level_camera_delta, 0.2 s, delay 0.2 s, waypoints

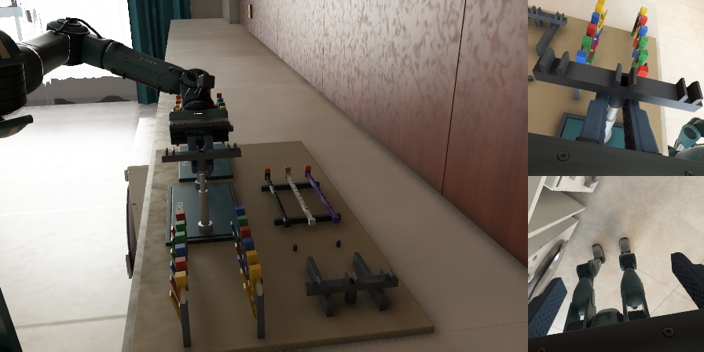R -362 223 325, 0 100 0, -58 0 -82, 110. L -117 328 876, 13 50 -86, -99 0 -15, 17. Base. Camera 481, -1 37 93, 100 2 0

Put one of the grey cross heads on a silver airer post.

L499510499500500500483 B500500500
